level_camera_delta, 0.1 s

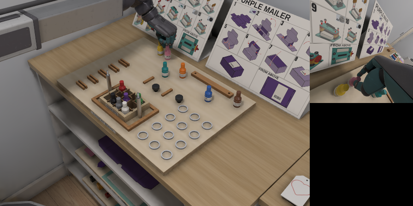R 26 784 1212, -1 100 0, 95 0 -31, 0, tips 21 35 123, 22 61 122, 5 29 74, -9 31 82, -18 33 72. Base. Camera 868, -2 67 75, 100 3 0

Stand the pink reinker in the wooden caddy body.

R500493498500503500500t501507498i499495499m500500501r500500500l500500500 B500500500
